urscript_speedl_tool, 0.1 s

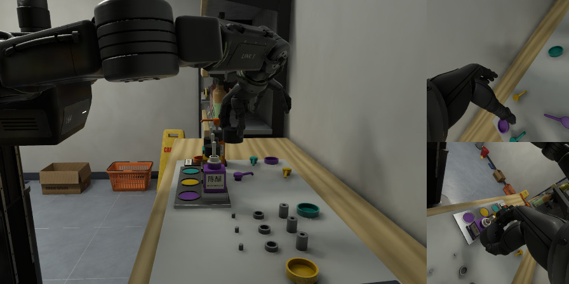R 47 141 691, 1 100 0, -47 0 88, 41, tips 12 12 105, 20 66 105, 5 66 105, -9 35 47, -18 35 43. L 179 125 936, 1 100 0, -96 0 29, 81, tips 13 10 103, 18 -89 104, 3 -90 105, -11 -90 102, -24 -88 86. Base. Camera 1217, 0 24 97, 100 0 0

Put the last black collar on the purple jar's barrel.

speedl(in_tool([-0.012, 0.161, 0.001, -0.01, 0.03, -0.95]), a=5) # right
rq_move(170) # right
set_thumb([0.000, 0.000, 0.000]) # right
set_index([0.000, 0.000, 0.000]) # right
set_middle([0.000, 0.000, 0.000]) # right
set_ring([0.000, 0.000, 0.000]) # right
set_little([0.000, 0.000, 0.000]) # right
speedl(in_tool([-0.004, 0.002, 0.000, 0.00, 0.00, 0.00]), a=5) # left
rq_move(0) # left
set_thumb([0.000, 0.000, 0.000]) # left
set_index([0.000, 0.000, 0.000]) # left
set_middle([0.000, 0.000, 0.000]) # left
set_ring([0.000, 0.000, 0.000]) # left
set_little([0.000, 0.000, 0.000]) # left
set_base([0.000, 0.000, 0.00])
